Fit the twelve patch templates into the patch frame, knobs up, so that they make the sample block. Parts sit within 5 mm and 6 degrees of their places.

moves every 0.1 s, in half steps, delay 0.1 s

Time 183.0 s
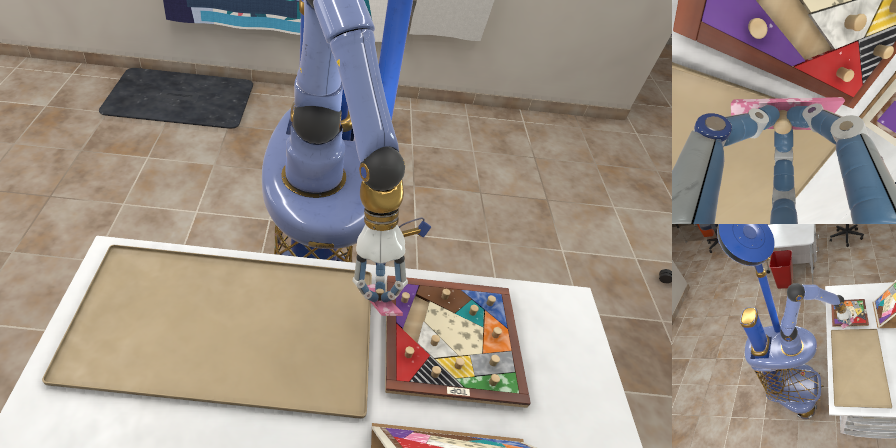C546 R542698403511595470483472406009t500487646i510506646m490506646e507589481

R572510495529578482500
R564514497536570494500
R551518502536556503500
R533520502530538509500
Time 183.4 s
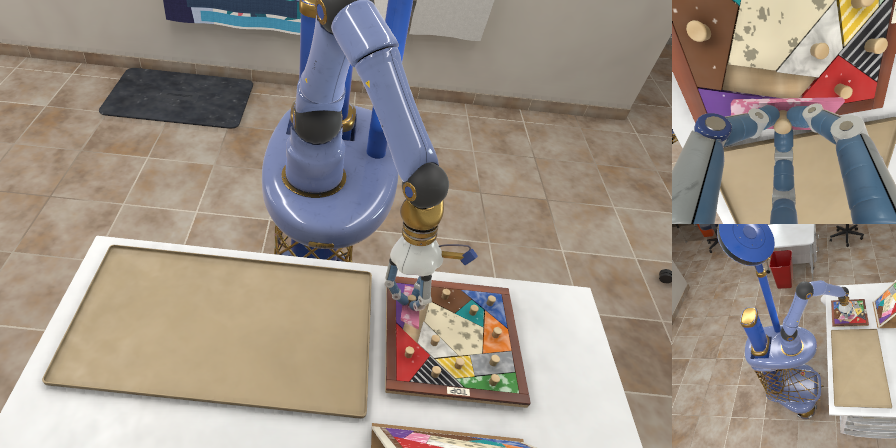C546 R556701402506599486434494425008t500487646i510506646m490506646e513593469

R521520500523522508500
R509524500512510505500
R503528501
R501518502500500500500
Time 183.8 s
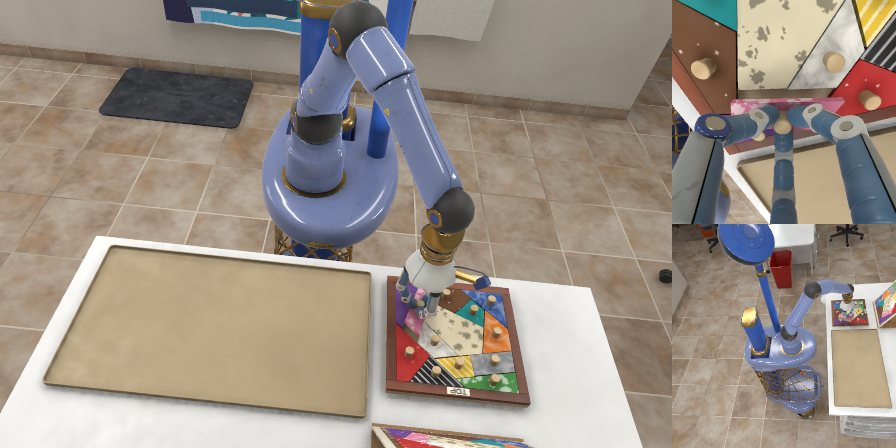C546 R560706403500600500423500436008t500487646i510506646m490506646e519599459

R500506500i487491491m514491491
hold
hold
hold
R498502501505498504500
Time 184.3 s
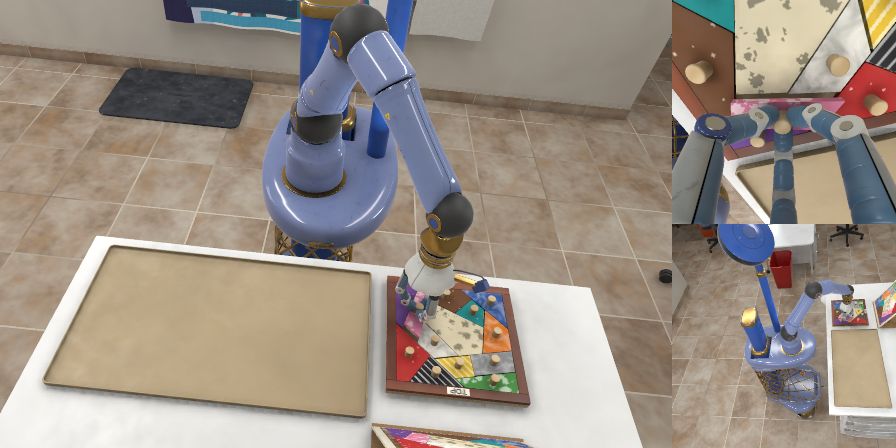C546 R560707403500600500423500436008t500486646i510506645m490505646e520600458

R498504501511498508500
R502506499510498510500
R504506498508500511500
R502506499
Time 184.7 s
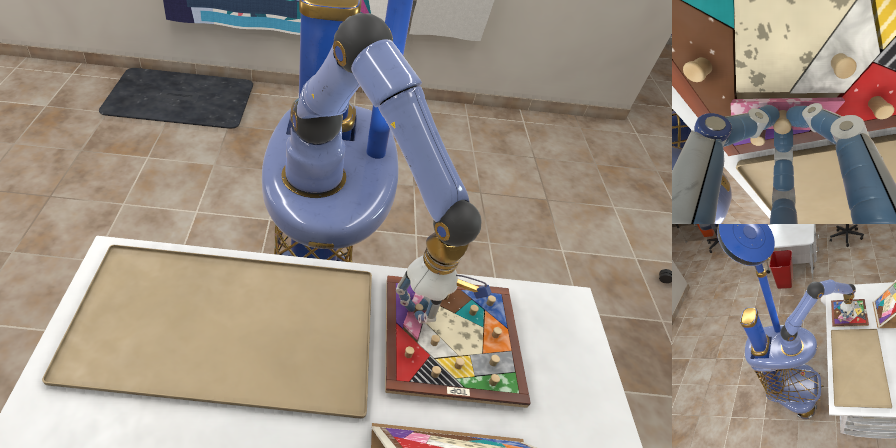C546 R560708403494600506424499435008t500486646i510506645m490505646e521602455

R500506500502500504500
R499504498
R501502497
R501500497
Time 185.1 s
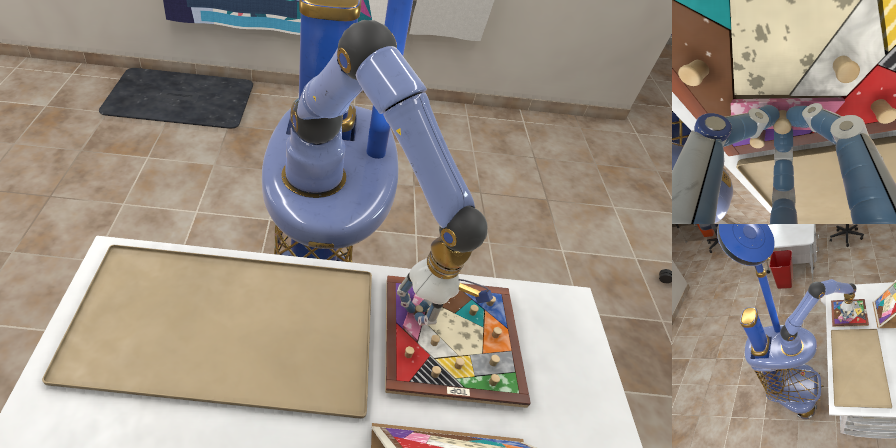C546 R560710403491599508424498435008t500486646i510506645m490505646e523604453

R501500497
R502504499499500498500
R500508500498500496500
R498506501495500491500i487491492m513490491
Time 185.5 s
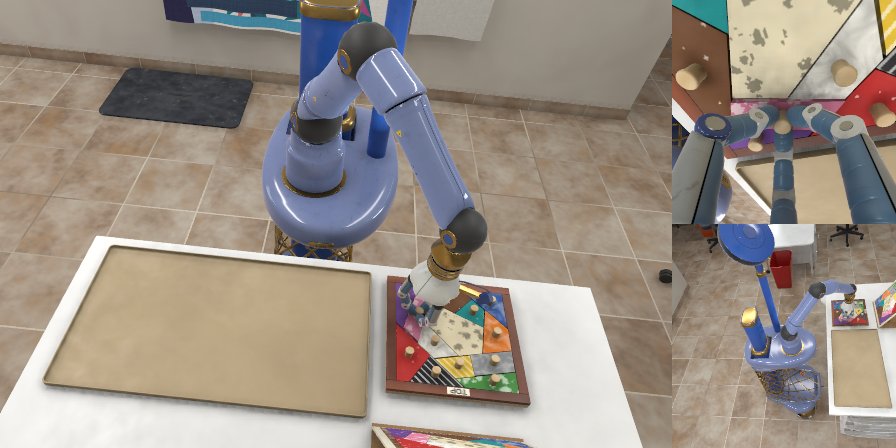C546 R561710403492599507424499435008t500486646i510506645m490505646e523604453

R496506502492500489500
R496504505492500489500
R497502504494500489500
R498502501497500495500
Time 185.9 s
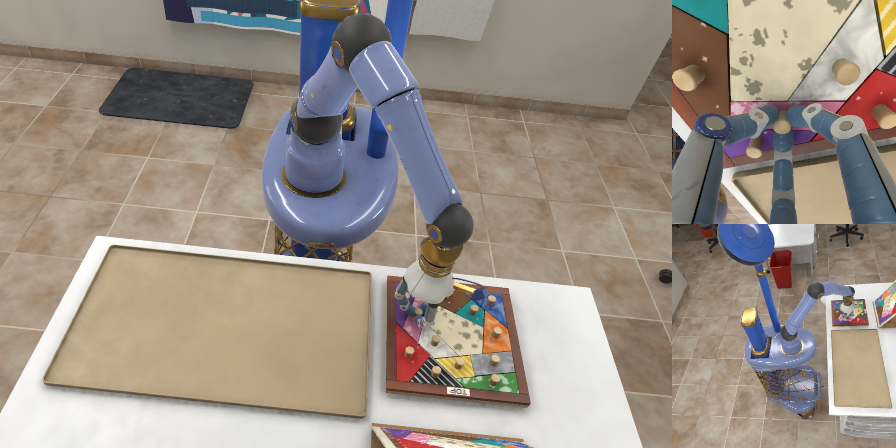C546 R560712403500600502424501435009t500486646i510505646m490505646e521602455

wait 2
R500500500t500506497i494495496m507495496
R500498500t500499500i499500500m501500500
Ri501500500m499500500
R500496500t500499500i501501500m499501500
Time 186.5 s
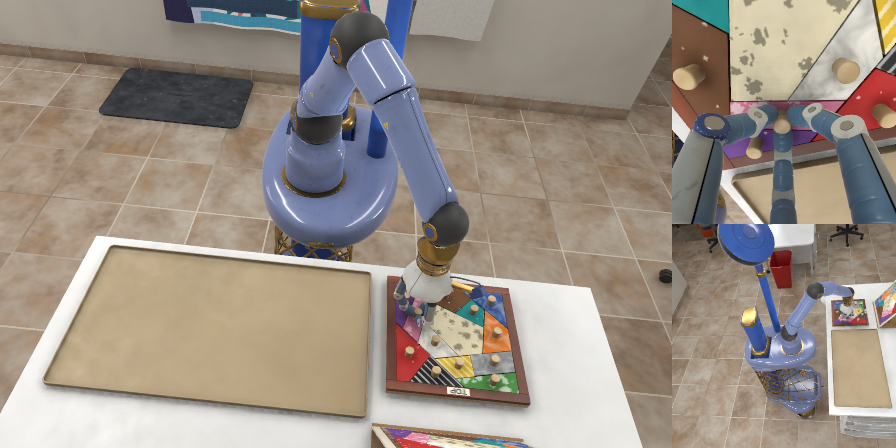C546 R560712403501600501424502435011t500485646i511506646m489505646e520601455

Rt500499500i502501500m498501500
R500494500t500498500i502501500m498501500
R500478500t500491500i509505500m491505500
R498462501t500486500i513508500m487508500
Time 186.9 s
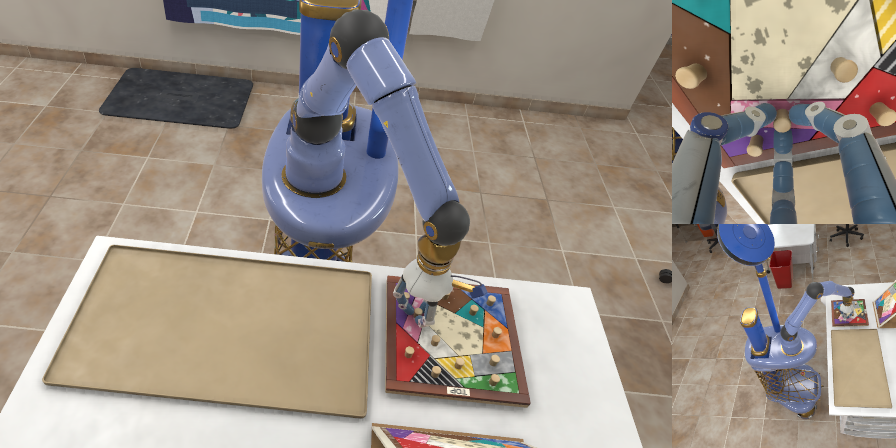C546 R560710403501600501424502435015t500483646i513507646m487507646e520601456

R488454500497500499500t500482500i517510500m484510500
R475450496493500499500t500481500i518510500m483511500
R453448494487500501500i514508500m486509500
R433446494482500501500
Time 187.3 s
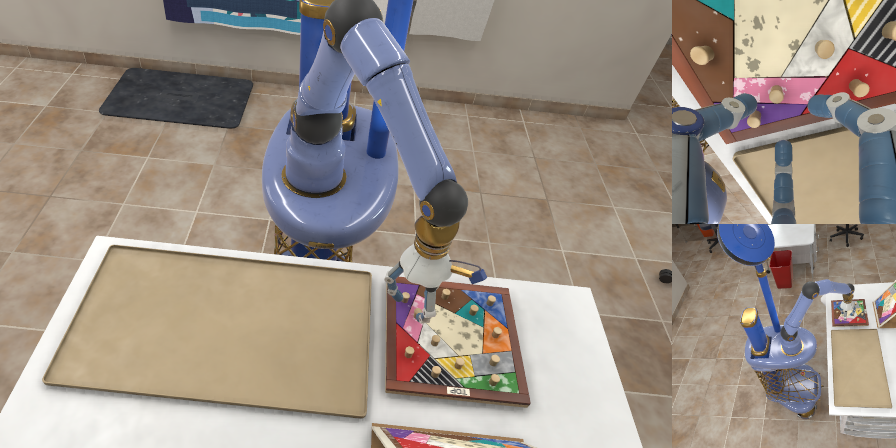C546 R558701402501600498424500435051t500465646i528516646m472516646e517597461

R415446490475500500500
R402448488472500499500
R398456490470500500500
R400466489470502500500
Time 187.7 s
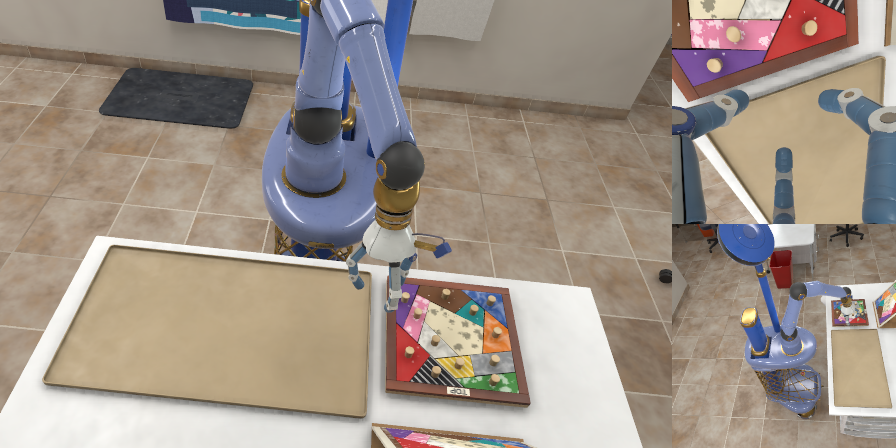C546 R537689399503597478424488436069t500457646i537521646m463522646e510590477

R405474488473502501500
R412480489476500502500
R429486491479500503500
R446490493482500501500
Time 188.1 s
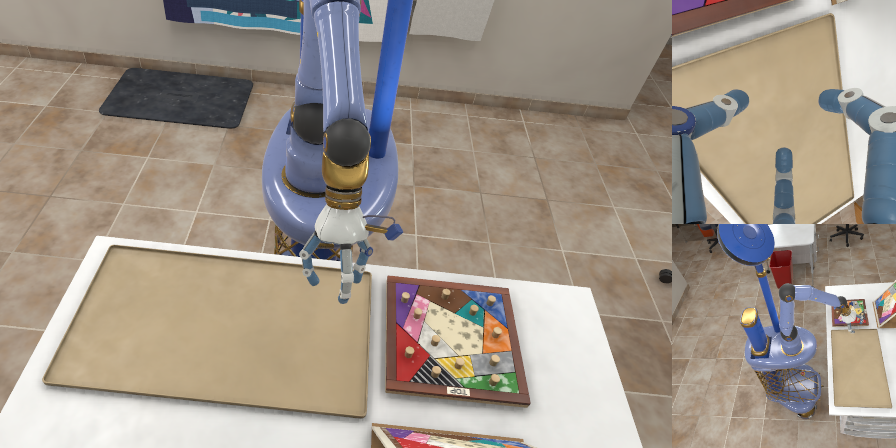C546 R517683396503591459424475440070t500457646i537521646m463522646e506587491

R463496495488500500500
R476498497494500501500
R487500498
hold
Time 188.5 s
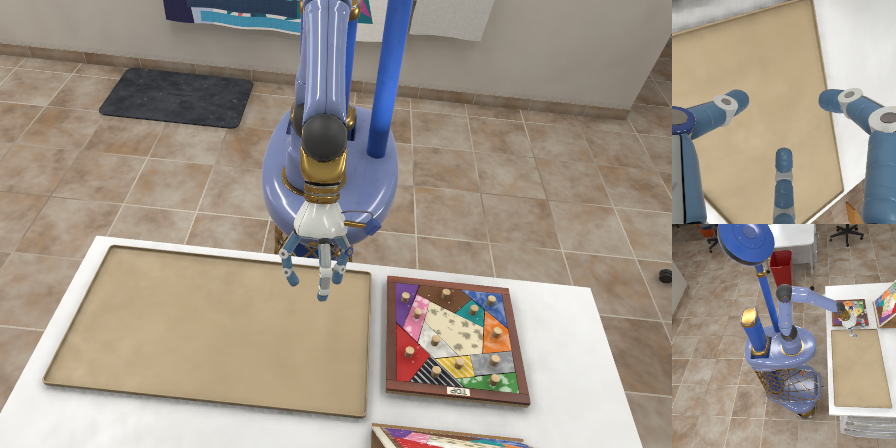C546 R510682394503588452424471442070t500457646i537521646m463522646e505586495

hold
hold
hold
hold
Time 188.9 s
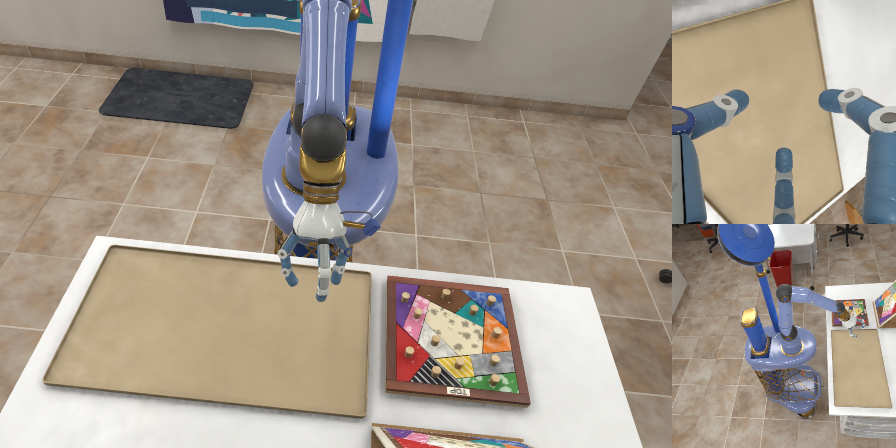C546 R510682394502588452424471442070t500457646i537521646m463522646e505586495

hold
hold
hold
hold
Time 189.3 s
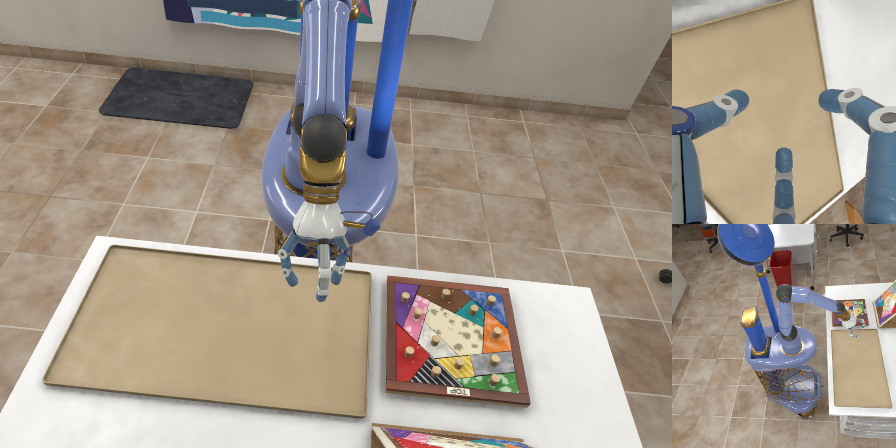C546 R510682394502588452424471442070t500457646i537521646m463522646e505586495

hold
hold
hold
hold
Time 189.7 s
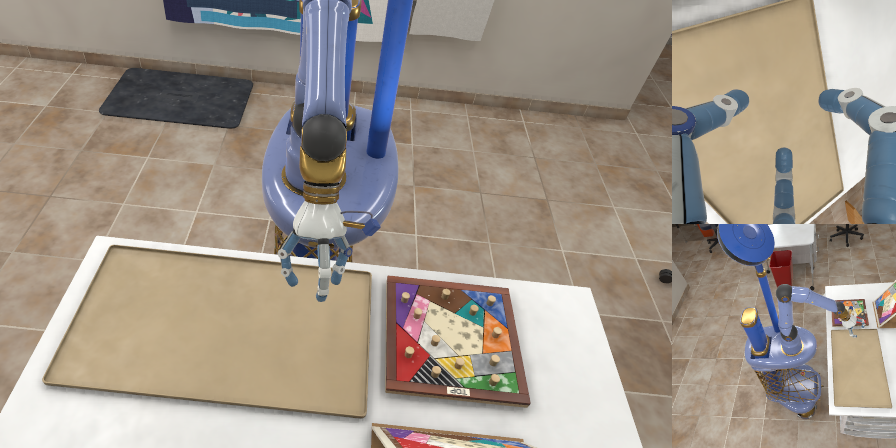C546 R510682394502588452424471442070t500457646i537521646m463522646e505586495

done
